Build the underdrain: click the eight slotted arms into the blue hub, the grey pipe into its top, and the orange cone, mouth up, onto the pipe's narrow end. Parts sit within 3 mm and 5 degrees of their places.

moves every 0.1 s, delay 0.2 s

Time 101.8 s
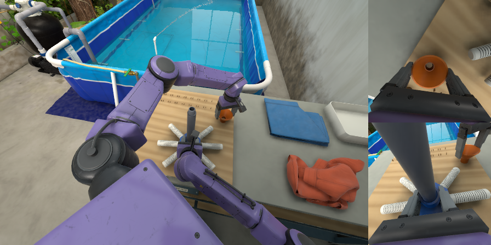C553 R507649340506554584600500493046e568622241 L554657380500600500403500478081e482572351 E547553

L498472498
L495459496
L490448493
L486442491
L483439489
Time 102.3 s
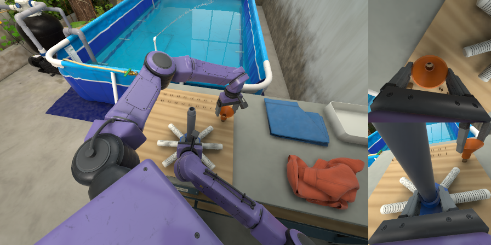C553 R507649340506554584600500493046e568622241 L553649380500600500402500478081e479567351 E547553

L482438488
L481438487
L481438486
L478439484
L474441482
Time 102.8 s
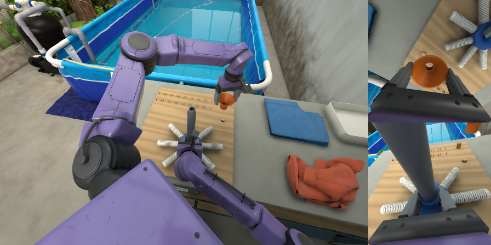C553 R507649340506554584600500493046e568622241 L547623376500600501403501478081e468554350 E547553

L470444479
L468446478
L467449477
L466453476
L463463474
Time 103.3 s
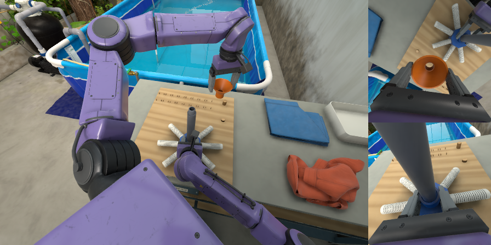C553 R507649340506554584600500493046e568622241 L535598368501600501403501478081e454545347 E547553

L460474473
L458485472e461513493
L459493472e462519494
L466497477
L475499483
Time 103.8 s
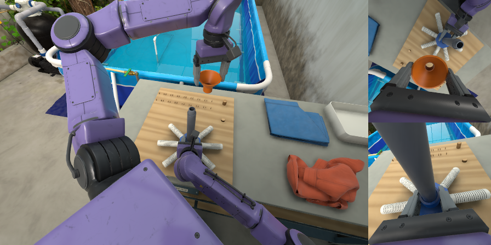C553 R507649340506554584600500493046e568622241 L519583357501600501402501478081e438544342 E547553

L486499490
hold
L499500498
hold
hold
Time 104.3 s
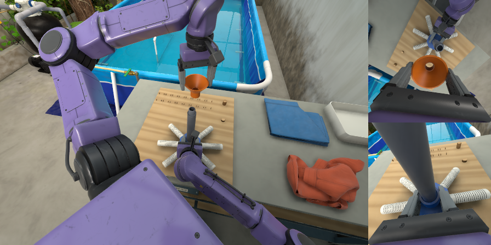C553 R507649340506554584600500493046e568622241 L509582350500600500402500478081e429549341 E547553

L498500493
L497501486e497507501
L495501476e495511502
L494502470
L493501471
